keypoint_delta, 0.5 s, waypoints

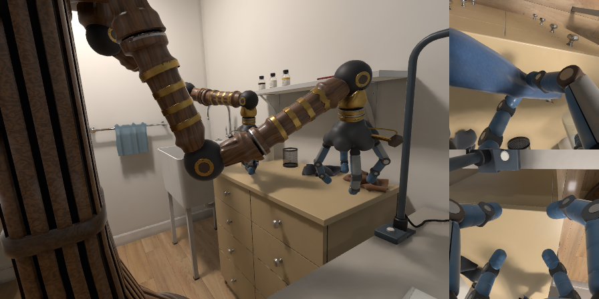R 345 224 630, 12 97 22, -95 5 30, 89, tips 0 -54 179, 54 0 179, 0 54 179, -54 0 179. L 94 255 1016, -3 99 14, -100 -4 5, 11, tips 0 17 177, 140 0 161, 0 -14 176, -140 0 161. Base. Camera 494, -1 18 98, 100 7 0

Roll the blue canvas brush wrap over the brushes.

R500500500t500500500i500500500m500500500r500500500 L495499504511501497489500501t500497498i499500500m500504498r501500500 B500500500
